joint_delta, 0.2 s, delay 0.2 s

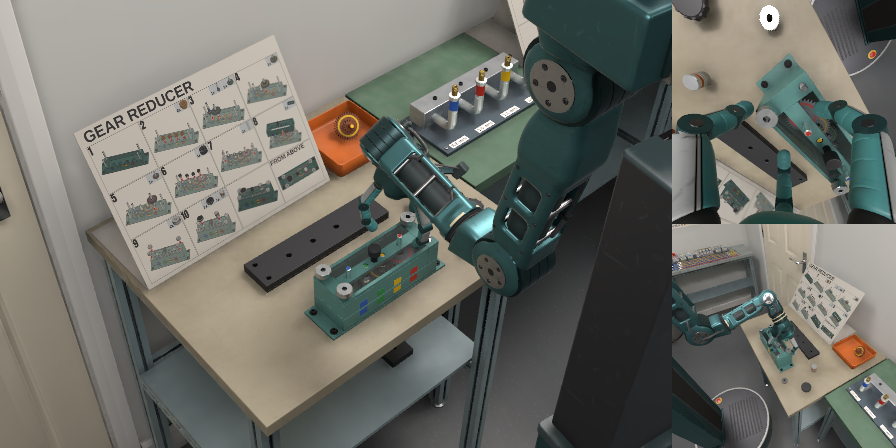R joints -8 2 102 -37 -88 -115, 424 -20 100, 0 0 -100, -49 87 0, 80, tips 0 -49 153, 42 24 152, -42 24 153. Torso joints 824. Base. Camera -499 666 1243, 61 -36 -71, -53 -85 -1

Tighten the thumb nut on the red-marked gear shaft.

R516485531539552397468t500507499i482489500m518490499 B500500500
